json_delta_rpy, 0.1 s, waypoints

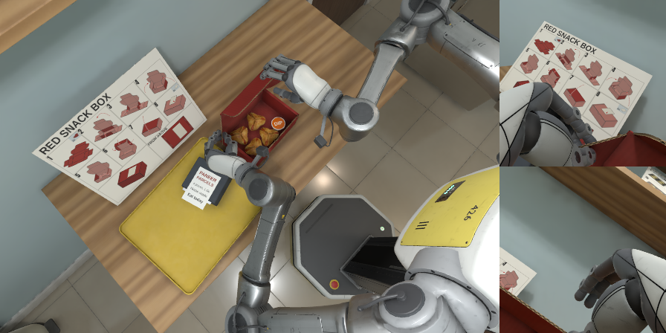R 609 31 300, 73 8 -68, 68 8 73, 38, tips 14 24 134, 25 78 135, 7 78 135, -11 78 131. L 634 201 190, 63 -55 -55, -66 -75 0, 0, tips 17 -42 134, 25 -56 135, 6 -57 135, -11 -47 60. Base. Camera 375 346 939, 18 -18 -97, -71 -71 0

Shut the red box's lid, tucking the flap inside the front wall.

{"right": {"position": {"x": 17.0, "y": 4.4, "z": -26.2}, "thumb": {"thumb_x": 0.2, "thumb_y": -0.1, "thumb_z": 0.0}, "index": {"index_x": 0.5, "index_y": -0.6, "index_z": 0.0}, "middle": {"middle_x": 0.0, "middle_y": 0.1, "middle_z": 0.0}, "ring": {"ring_x": 0.0, "ring_y": 0.7, "ring_z": 0.0}}, "left": {"position": {"x": -0.8, "y": 0.6, "z": 0.7}, "rotation": {"roll": 0.0, "pitch": -0.2, "yaw": 0.0}, "thumb": {"thumb_x": -1.0, "thumb_y": -19.0, "thumb_z": -8.0}, "index": {"index_x": -1.8, "index_y": 5.5, "index_z": -2.5}, "middle": {"middle_x": -0.5, "middle_y": 10.4, "middle_z": -4.8}, "ring": {"ring_x": 0.0, "ring_y": -0.1, "ring_z": 0.0}}, "base": {"forward": -0.1, "left": -0.3, "turn_left": 0.0}}
